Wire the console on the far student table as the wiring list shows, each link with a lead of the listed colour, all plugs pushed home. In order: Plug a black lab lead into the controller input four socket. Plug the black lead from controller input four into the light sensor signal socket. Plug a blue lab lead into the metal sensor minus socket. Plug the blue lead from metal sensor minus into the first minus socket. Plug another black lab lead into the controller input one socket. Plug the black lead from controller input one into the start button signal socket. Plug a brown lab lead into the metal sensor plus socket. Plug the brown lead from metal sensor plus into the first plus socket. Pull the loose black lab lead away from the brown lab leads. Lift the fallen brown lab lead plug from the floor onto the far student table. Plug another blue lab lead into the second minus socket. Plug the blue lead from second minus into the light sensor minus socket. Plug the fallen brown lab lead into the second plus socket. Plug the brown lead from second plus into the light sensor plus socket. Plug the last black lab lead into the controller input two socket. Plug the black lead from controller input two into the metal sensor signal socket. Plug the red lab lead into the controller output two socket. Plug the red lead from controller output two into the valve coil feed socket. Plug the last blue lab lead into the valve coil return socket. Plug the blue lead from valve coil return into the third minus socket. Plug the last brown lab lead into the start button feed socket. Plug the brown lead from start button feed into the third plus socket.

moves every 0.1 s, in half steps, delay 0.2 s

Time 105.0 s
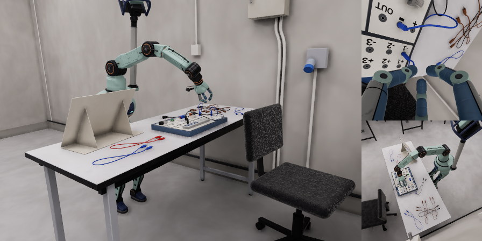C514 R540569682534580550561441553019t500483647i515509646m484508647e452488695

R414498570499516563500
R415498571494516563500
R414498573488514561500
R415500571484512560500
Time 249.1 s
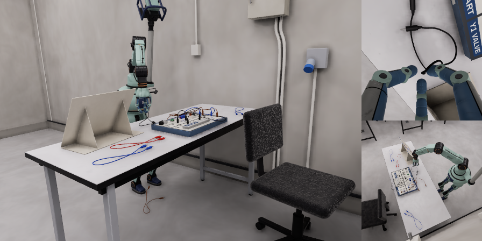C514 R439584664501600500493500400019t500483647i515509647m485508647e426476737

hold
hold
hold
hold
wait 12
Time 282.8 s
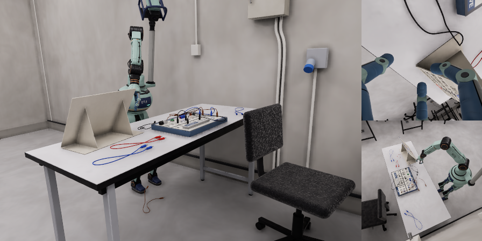C514 R418577665492591459487458410057t500441646i522512646m479513647e421458750

B490510431
B490511425
B490512422
B490513422
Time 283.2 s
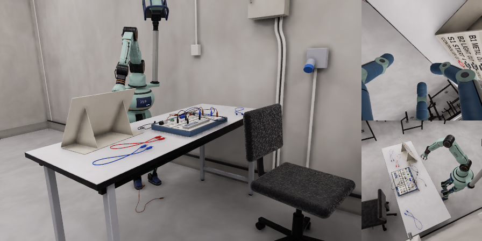C514 R388577672484591461469458414057t500441646i522512646m479513647e409458755

B490513423
B490512426
B490511430
B491509436
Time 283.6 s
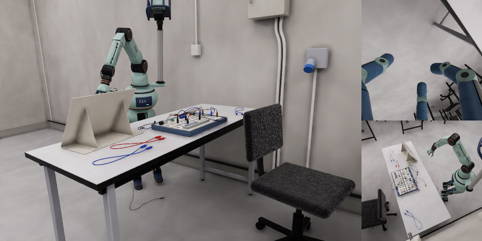C514 R356577688476591466450458424057t500441646i522512646m479513647e395458763

B493508443
B494507453
B495506463
B496504474
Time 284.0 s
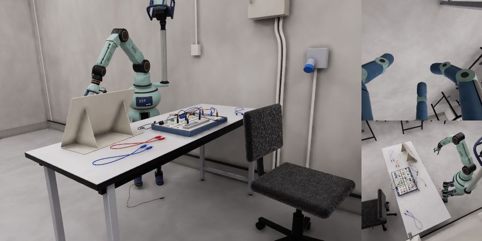C514 R333577706470591471437458435057t500441646i522512646m479513647e385458773

B498502486
hold
hold
hold
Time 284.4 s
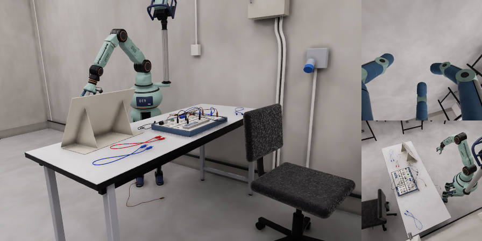C514 R326577713468591473433458439057t500441646i522512646m479513647e382458778

R500500500
hold
hold
R500502500
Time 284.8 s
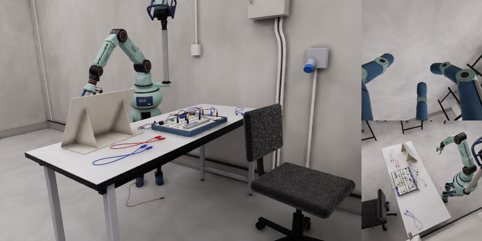C514 R326577712468591473433458439057t500441646i522512646m479513647e382458777

R501510502e501510502
R499520502e502522501
R499528504e503532503
R501532502500500500500e506538505
R500542500e505546503
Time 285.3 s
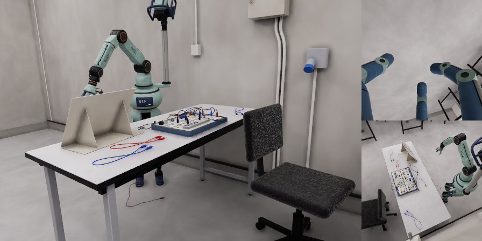C514 R326580713468591474433459439057t500441646i522512646m479513647e382460778

R499548498e502550499
R499548498e501548498
R501542498e502544499
R499540498e502542501
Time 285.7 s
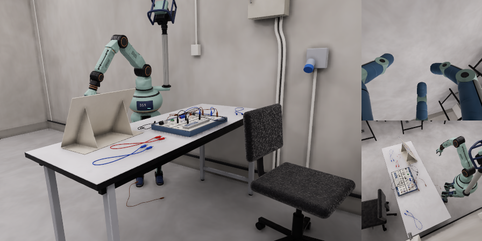C514 R326589713468591474433459439057t500441646i522512646m479513647e382470778

R500538500e502540501
R500540500e502542499
R499544498e501544498
R499544498e501544498
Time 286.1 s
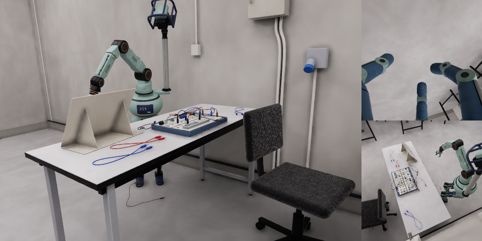C514 R326598713468591474433459439057t500441646i522512646m479513647e382479778

R500544500e501542498
R500542500e501540498
R499538498e501538498
R499538498e503538497
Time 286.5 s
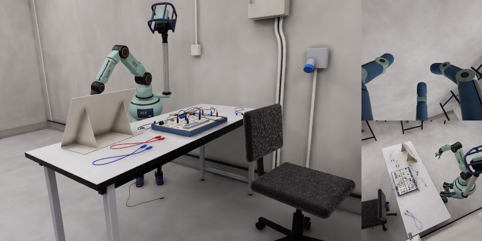C514 R326608713468591474433459439057t500441646i522512646m479513647e383489777

R500542500e503540497
R500544500e503542495
R500540500e503540497
R502544499e505542494
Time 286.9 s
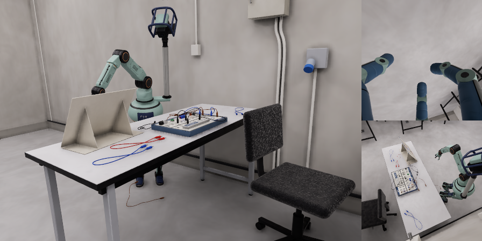C514 R326617712468591473433459439057t500441646i522512646m479513647e383498777

R502542499e505542494
R500540500e505540494
R500540500e505540494
R499540498e505538494
